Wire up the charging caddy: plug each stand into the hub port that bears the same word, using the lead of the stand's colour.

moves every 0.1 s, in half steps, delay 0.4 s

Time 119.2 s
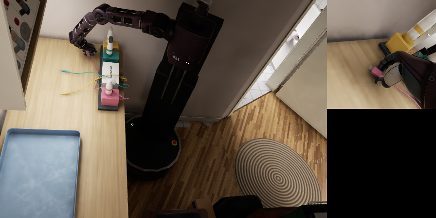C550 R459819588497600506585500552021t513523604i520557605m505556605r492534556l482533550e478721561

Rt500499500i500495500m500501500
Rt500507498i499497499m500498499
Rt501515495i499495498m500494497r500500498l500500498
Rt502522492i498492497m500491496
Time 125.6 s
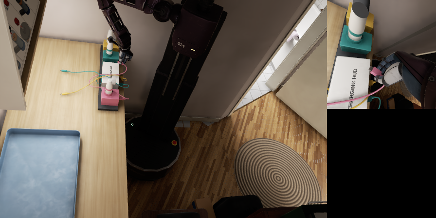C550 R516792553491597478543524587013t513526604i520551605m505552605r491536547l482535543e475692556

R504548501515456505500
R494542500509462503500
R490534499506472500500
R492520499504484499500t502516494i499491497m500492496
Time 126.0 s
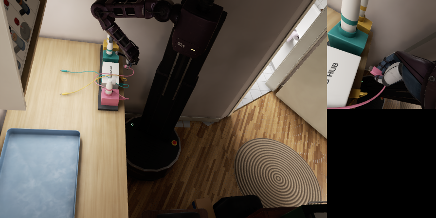C550 R523800554492600495519506598012t513527604i520552605m505552605r491536547l482535543e479713546

R494510498502492501500t501512496i499493498m500494497
hold
Rt501513496
hold
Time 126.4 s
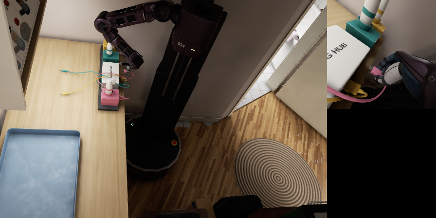C550 R521809555492600500493499600012t513527604i520552605m505552605r491536547l482535543e483721542

hold
hold
R496500501502500501500
R489498501
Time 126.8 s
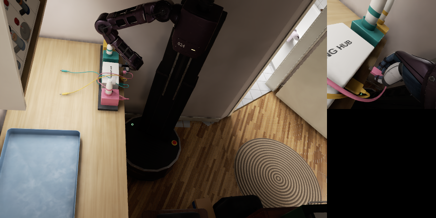C550 R521809555491600500492499600013t513526604i520552605m505552605r491536547l482535543e483721542

R487498500504500499500
R488500498
R490500499
R492498499
R492498497
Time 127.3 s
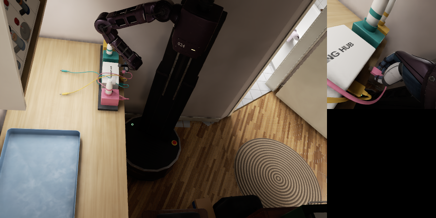C550 R519809555491600502492498600013t513526604i520552605m505552605r491536547l482535543e482720542

R495500496
R497500497
R497500497
R499498497
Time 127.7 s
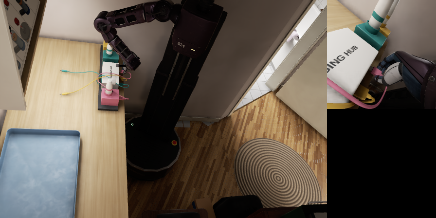C550 R516809555492600502492497600013t513526604i520552605m505552605r491536547l482535543e482719542

hold
R500498500
R499500502
hold
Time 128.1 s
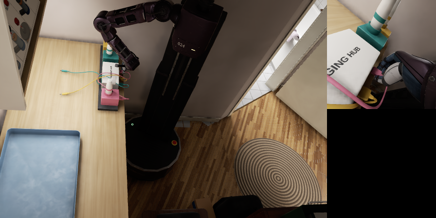C550 R515809554492600502492497600013t513526604i520552605m505552605r491536547l482535543e481718542

R500502500
R499502497
R499502496
R498500495t503514496
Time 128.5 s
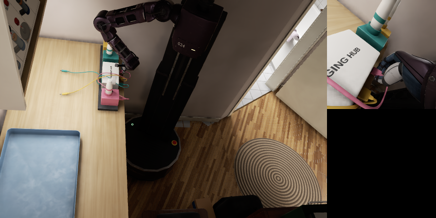C550 R515809555492600502492497600013t512526604i520551605m505552605r491536547l482535543e481718542

R497498497t503516494i499492497m499492497
R496498499t503519494i499491497m499491497
R496498499t504519493m500490496
R494498498m500490496
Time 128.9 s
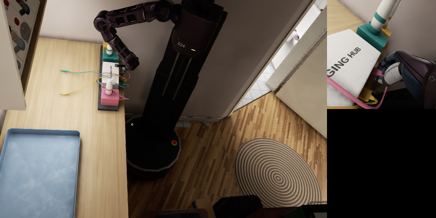C550 R515809555492600502492497600013t512526604i520551605m505552605r491536547l482535543e481718542

hold
hold
hold
hold
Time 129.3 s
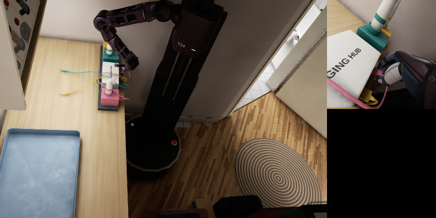C550 R515809555492600502492497600012t512527604i520551605m505552605r491536547l482535543e481718542

R493502496t505522491i498488495m500488494
R491502495t505523490
R492502493
R490502492t506523490m499487494
R488502492t506523491
R486500491
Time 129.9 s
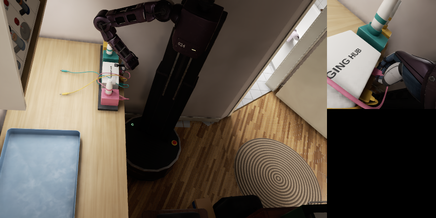C550 R515809555492600503492497600012t512527604i521551605m505552605r491536547l482535543e481718542

R486502491
R486502491499500502500
R487502489
R485500488
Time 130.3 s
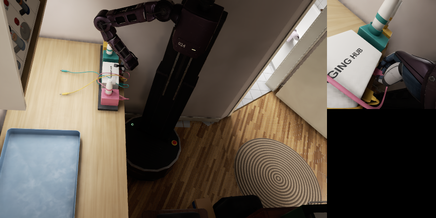C550 R514809554492600503492497600012t512528604i521552605m504553605r491536547l482535543e481717542

R484500490t507522491i497486495
R485500495
hold
R484502497
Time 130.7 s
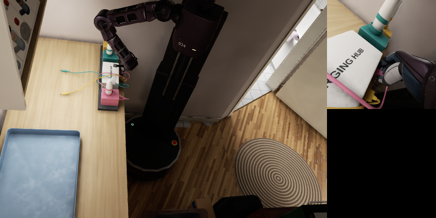C550 R514809554492600503493497600012t512528604i521552605m504553605r491536547l482535543e481717542

R485504495
R485504495
R489502494
R488500492
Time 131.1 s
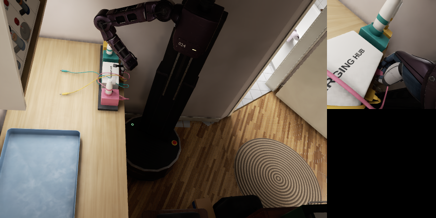C550 R513809554492600502493497600012t511527604i519552605m504553605r491536547l482535543e481717542

R487500494
hold
R487502495
hold
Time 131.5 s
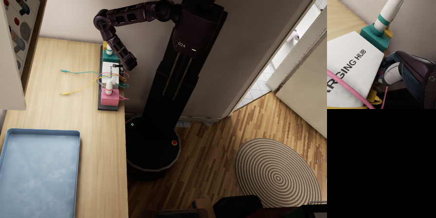C550 R513809554492600502493497600012t512527604i519552605m504552605r491536547l482535543e480717542

hold
hold
hold
hold
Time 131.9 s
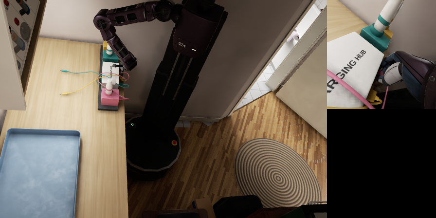C550 R512809554492600502493497600012t511527604i519552605m504552605r491536547l482535543e480716542

hold
R490504492t508523490
hold
R488502492
R487500494
R489502494
R489504496
R487506494
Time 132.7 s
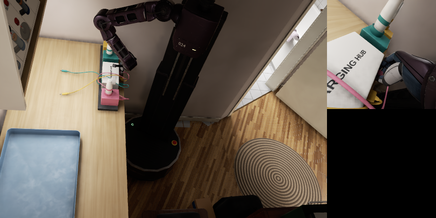C550 R512809554492600503493497600012t511528604i519552605m504553605r491536547l482535543e480717542

hold
hold
R487504494
hold
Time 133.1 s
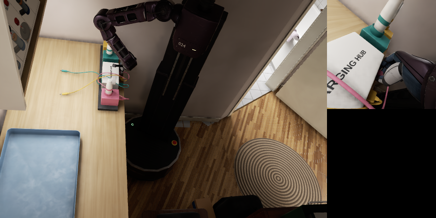C550 R512809554492600503493497600012t511527604i519552605m504552605r491536547l482535543e480717542

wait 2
R495500496t509522491
R501498496t507516494i499490496m501490496
Rt502506499i500496499m500497499
R499500497t499499500i500501500m499501500
Rt499497500i500503500m499503500
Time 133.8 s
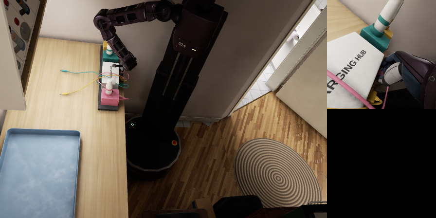C550 R513809554492600502492497600012t512527604i519552605m504552605r491536547l482535543e480717542

Rt500496500i499505500m500505500
Rt501494500i500506500m501506500r500498502l500498502
Ri500504500m501503500r500499503l500499502
Ri501501500m501501500r500498506l500498505
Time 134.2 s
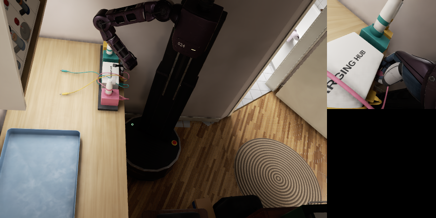C550 R512809554491600502492497600017t511525604i519554605m503555605r491536547l482535543e480717543

Rt501499500l500499503
Rr500500503l500500501
R504496499r500500502l501500501
R516476501497502497500i500501500r500500502
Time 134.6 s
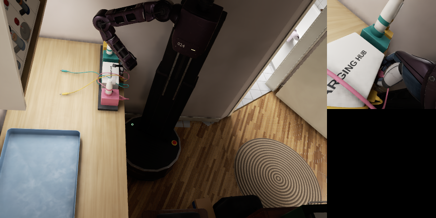C550 R512809553491600502492497600027t512520604i519559605m505559605r492535551l482534545e481717542

R526454505490506492500t500499500i500502500m500502500
R519446511478510484500l500500501
R509448516470516477500l500500501
R496456518464520475500l500500502
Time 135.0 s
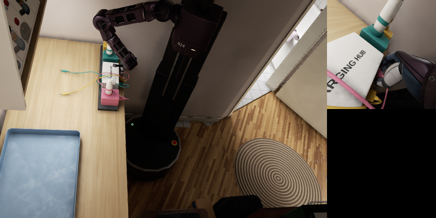C550 R514807554493600501493498600027t513519604i520559605m505559605r492534554l482533548e480716543

R483464513464520477500
R463462504470518481500
R442458491482516490500
R422464473501508503500
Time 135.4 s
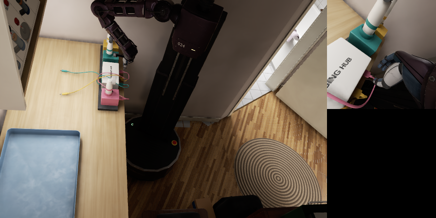C550 R516797556506598482505518598030t512519604i520561605m505561605r492534555l482533549e476699554

R413474464517498512500
R408482466517496512500
R405488474512498508500
R403492481506502506500
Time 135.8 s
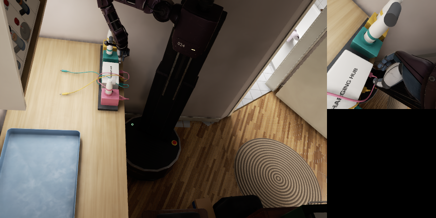C550 R502788553509595471516528595030t512518604i520561605m505561605r492534555l482533550e475680560

R404496484
R403502486501500503500
R403508488505498504500
R402514490509496505500
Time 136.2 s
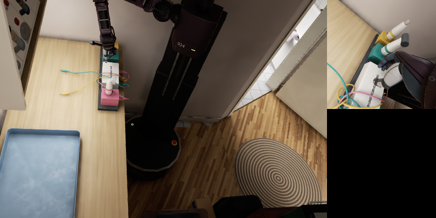C550 R484786549504598478514521597030t512518604i520561605m505561605r492534555l482533550e475677560

R403518492511494506500
R405522493512492508500
R407524493516492510500
R413528493518492510500
